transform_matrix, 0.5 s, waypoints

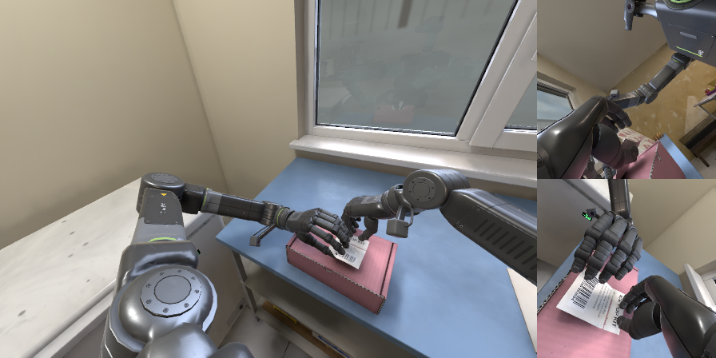R 467 234 95, 3 1 -100, -12 99 0, 11, tips 15 34 124, 21 60 125, 4 59 125, -13 60 122, -27 62 110. L 367 224 129, 24 -90 -37, 2 39 -92, 36, tips 13 -18 124, 21 -67 124, 4 -71 124, -12 -68 121, -28 -71 109. Base. Head 54 29. Camera 121 77 518, 44 71 -55, 80 -59 -12
right matrix: -0.992 -0.123 0.033 0.467 -0.123 0.992 0.009 0.234 -0.033 0.005 -0.999 0.095; gripper: 0.011; thumb: 0.015 0.034 0.124; index: 0.021 0.060 0.125; middle: 0.004 0.059 0.125; ring: -0.013 0.060 0.122; little: -0.027 0.062 0.110
left matrix: -0.971 0.024 0.239 0.367 -0.211 0.390 -0.896 0.224 -0.115 -0.920 -0.374 0.129; gripper: 0.036; thumb: 0.013 -0.018 0.124; index: 0.021 -0.067 0.124; middle: 0.004 -0.071 0.124; ring: -0.012 -0.068 0.121; little: -0.028 -0.071 0.109
base: 0.000 0.000 0.000
head: 0.941 0.502

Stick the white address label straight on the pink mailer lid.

right matrix: -0.992 -0.124 0.034 0.467 -0.124 0.992 0.005 0.234 -0.034 0.001 -0.999 0.092; index: 0.020 0.060 0.125
left matrix: -0.973 0.017 0.231 0.336 -0.202 0.423 -0.883 0.223 -0.112 -0.906 -0.408 0.129; gripper: 0.041; thumb: 0.016 -0.019 0.125; index: 0.021 -0.075 0.126; middle: 0.004 -0.075 0.126; ring: -0.012 -0.076 0.121; little: -0.028 -0.077 0.109
head: 0.940 0.502
